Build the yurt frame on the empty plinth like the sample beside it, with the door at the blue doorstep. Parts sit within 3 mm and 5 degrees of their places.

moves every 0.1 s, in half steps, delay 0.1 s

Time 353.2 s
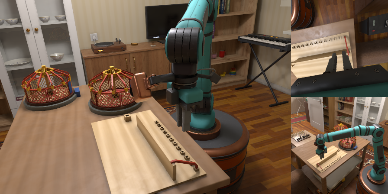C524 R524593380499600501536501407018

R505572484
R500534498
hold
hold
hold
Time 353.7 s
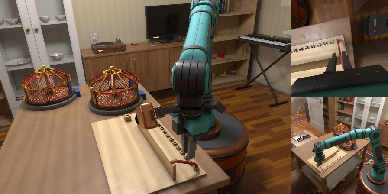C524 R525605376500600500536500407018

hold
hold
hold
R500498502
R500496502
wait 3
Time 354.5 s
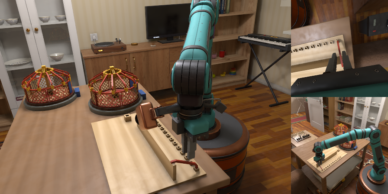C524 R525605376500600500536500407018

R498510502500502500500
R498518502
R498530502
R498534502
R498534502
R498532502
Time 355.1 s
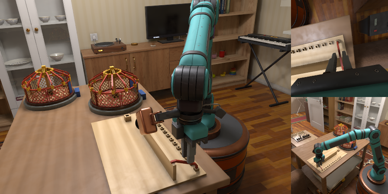C524 R525610376500600500535500406018

R500526502
R500520504
hold
R500504502
hold
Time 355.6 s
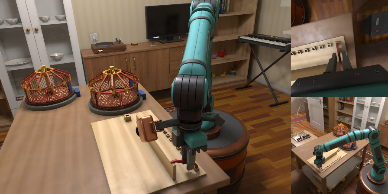C524 R525615376500600500535500406018

R500500502500500500482
hold
hold
hold
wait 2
R498490502
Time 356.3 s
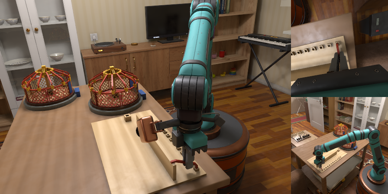C524 R525615376500600501535501406005

R498472502
R498432506498502500500
R493396512498506500500
R482368529500518500500
R467364548500530498500
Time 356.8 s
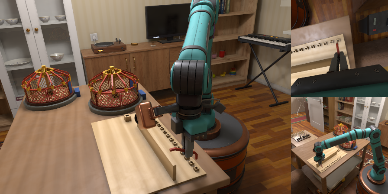C524 R524599378500600500531500405005

R447378572500546498500
R431400593500560500500
R418436610502574500500
R413468622502580500500
R409490626502584500500
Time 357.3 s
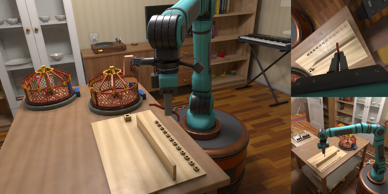C524 R509579398501600500483500401005

R407498628502584500500
R407502628502584500500
R407502630502584500500
R407502630502584502500
R407502630502586502500
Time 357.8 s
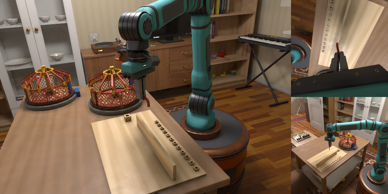C524 R488578426501600499426500432005

R407504628502586500500
R405504628502586500500
R405504628502584500500
R405502630502584500500
R407504630502584500500
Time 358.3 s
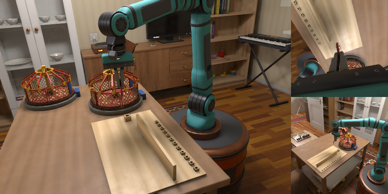C524 R467578454501600500400501493005

R407504630502584500500
R405504630502586502500
R405502628502586502500
R407502626500584502500
R413504620500578500500
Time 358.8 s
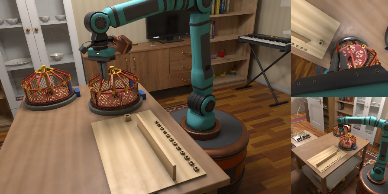C524 R446578482500600500417500556005

R429506599500564500500
R447510570502546500500
R469520540502526500500
R485530519
R495526508
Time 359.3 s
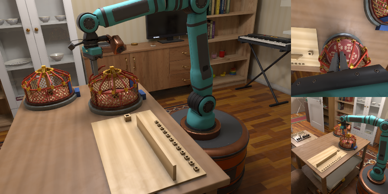C524 R435581497500600500440500580005

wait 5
R500502502
hold
hold
R500508502
R500514502
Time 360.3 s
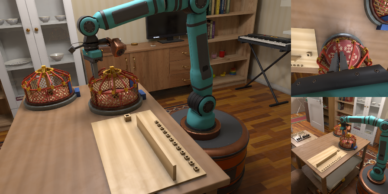C524 R436582497500600500440500580005

R498522502
R498524502
R500524502500500498500
R500520502
R500518504
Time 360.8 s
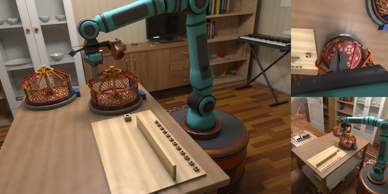C524 R436587496501600500440500580005

R498518504
hold
R500508502
hold
hold
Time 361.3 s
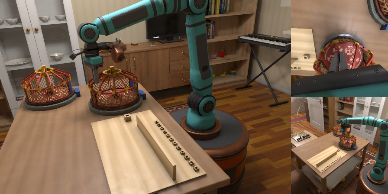C524 R435589496501600500440500580005

hold
R500502502500500500513
hold
hold
hold
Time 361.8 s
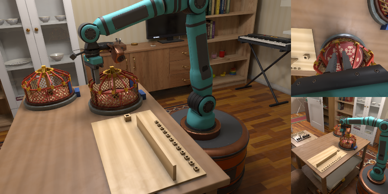C524 R436589496500600500440500580018

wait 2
R498492504
R498476504
R498440504
R502404504
R511374509
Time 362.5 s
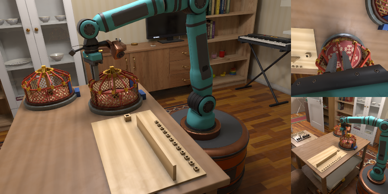C524 R436580496501600500440500580018

R527364516500500500540
R554374528500500500540
R581392540500500500537
R609424552
R618454556
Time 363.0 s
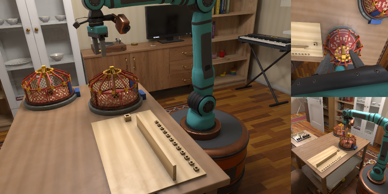C524 R449554503500600500440500580060

R601480549
R574494537500500500500
R539500521
R517502511
hold
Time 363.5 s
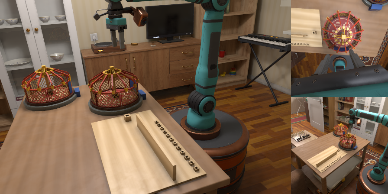C524 R465551510500600500440500580060

hold
hold
hold
hold
hold
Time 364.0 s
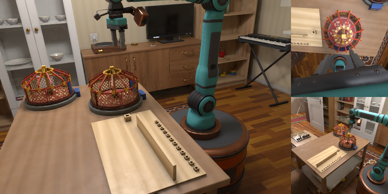C524 R465551510500600500440500580060

hold
hold
hold
hold
hold
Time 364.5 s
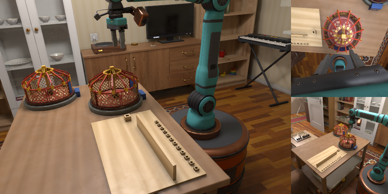C524 R465551510500600500440500580060

done
